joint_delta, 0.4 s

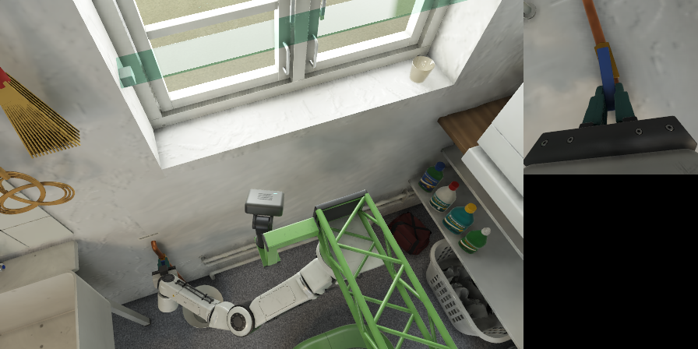R joints 78 -57 -97 58 66 39 -101, 680 591 563, 86 7 -50, 0 99 14, 18. Torso joints 204. Camera 74 284 2020, 51 -14 -85, -32 -95 -4

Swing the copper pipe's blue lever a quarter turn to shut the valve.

R415519626664640302499482
